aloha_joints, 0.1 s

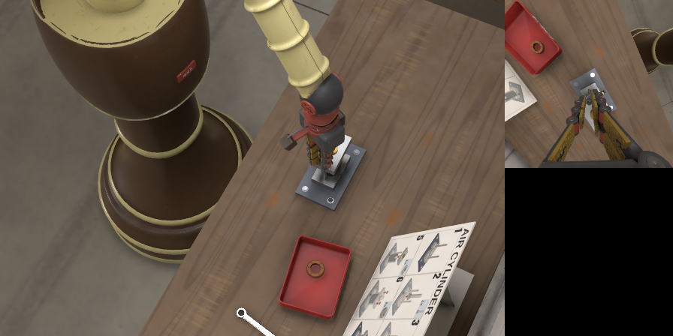R joints -1 25 39 85 0 30 -74, 600 14 138, 1 0 -100, -97 25 -1, 12. Torso joints 409. Camera 1104 -602 1767, -34 28 -90, 75 66 -8
[-0.020, 0.443, 0.672, 1.491, 0.003, 0.522, -1.296, 0.09, 0.409]

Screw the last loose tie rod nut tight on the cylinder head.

[-0.022, 0.444, 0.671, 1.490, -0.007, 0.528, -1.258, 0.20, 0.409]
